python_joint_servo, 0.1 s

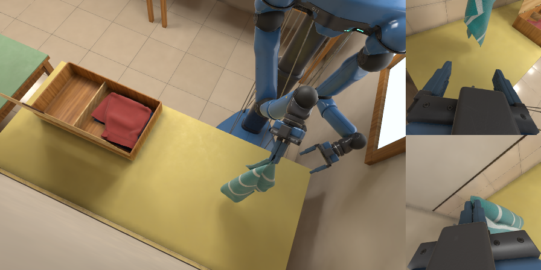R joints -32 41 122 -31 -105 37, 607 -15 619, 87 -4 -49, -26 -88 -40, 6. L joints 31 -14 131 58 -94 -61, 427 203 324, 59 -63 -50, -73 -68 -1, 83. Torso joints 841. Base. Camera 957 -205 1403, -39 -7 -92, -38 92 9
right.servo_j([-0.563, 0.712, 2.134, -0.543, -1.830, 0.647])
right.gripper.move(0.006)
left.servo_j([0.537, -0.238, 2.283, 1.010, -1.632, -1.066])
left.gripper.move(0.083)
torso.move(0.841)
base.move(0.000, 0.000, 0.000)

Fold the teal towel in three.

right.servo_j([-0.558, 0.711, 2.137, -0.538, -1.839, 0.751])
right.gripper.move(0.007)
left.servo_j([0.526, -0.262, 2.294, 1.020, -1.591, -1.062])
